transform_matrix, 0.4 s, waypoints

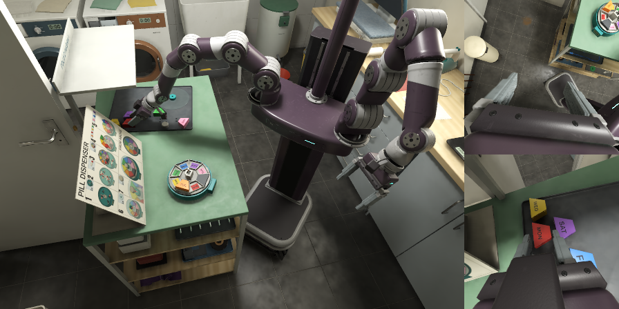R 340 -717 42, 43 -57 -70, -80 -60 0, 44. L 350 258 308, 33 -28 -90, -64 -77 1, 94. Base. Camera 912 164 1009, -54 -30 -79, -54 84 4
right matrix: 0.424 -0.796 0.432 0.340 -0.556 -0.605 -0.570 -0.717 0.715 0.001 -0.699 0.042; gripper: 0.044
left matrix: 0.697 -0.637 0.329 0.350 -0.570 -0.771 -0.284 0.258 0.434 0.010 -0.901 0.308; gripper: 0.094
base: 0.000 0.000 0.000

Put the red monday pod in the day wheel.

right matrix: 0.424 -0.796 0.432 0.353 -0.556 -0.605 -0.570 -0.733 0.715 0.002 -0.699 0.036
left matrix: 0.697 -0.637 0.329 0.350 -0.570 -0.771 -0.284 0.258 0.435 0.011 -0.901 0.308
